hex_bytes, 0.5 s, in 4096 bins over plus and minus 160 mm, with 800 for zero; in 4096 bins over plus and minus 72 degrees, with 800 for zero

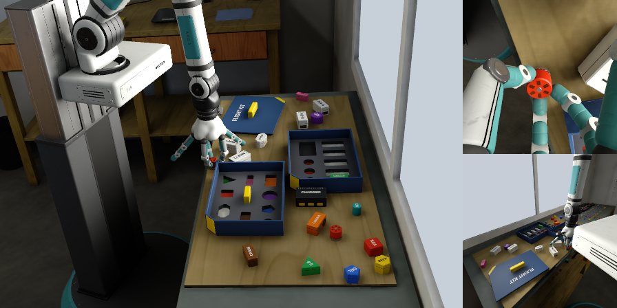R -127 869 1420, 0 100 1, 30 1 -95, 25, tips 0 -21 146, 111 -36 131, 12 16 147, -12 17 147, -112 -36 130. Base. Camera 1708, -4 52 86, 100 8 0

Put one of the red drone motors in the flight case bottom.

8E6862617800800800F0780080A8037968248538008008007FF7F47FD86D81F858800800800
